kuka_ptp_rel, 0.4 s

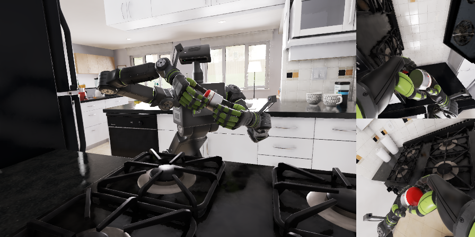R joints -31 112 54 123 -97 51 -54, 489 -212 1118, 42 76 -50, 76 -59 -27, 55, tips 14 13 124, 21 83 126, 4 83 125, -12 75 122, -28 78 109. L joints 50 -1 -38 77 114 -38 49, 511 -173 1092, -42 -76 50, -81 56 17, 83, tips 15 2 124, 21 -95 125, 4 -96 125, -12 -96 122, -28 -96 106. Torso joints 320. Camera 1119 -566 1184, -92 36 -19, 37 93 -5

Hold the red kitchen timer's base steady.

R: PTP_REL {A1 -0.02, A2 0.06, A3 0.00, A4 0.00, A5 -0.03, A6 -0.01, A7 0.06}
R: GRIP(39.8)
L: PTP_REL {A1 0.22, A2 -0.31, A3 -0.50, A4 0.37, A5 -0.59, A6 0.77, A7 0.76}
L: GRIP(42.6)
L: SET_thumb({thumb_x 0.1, thumb_y -14.8, thumb_z 0.1})
L: SET_index({index_x -0.1, index_y 14.6, index_z 0.1})
L: SET_middle({middle_x 0.1, middle_y 15.9, middle_z 0.0})
L: SET_ring({ring_x 0.1, ring_y 16.5, ring_z 0.1})
L: SET_little({little_x 0.9, little_y 19.2, little_z 3.0})
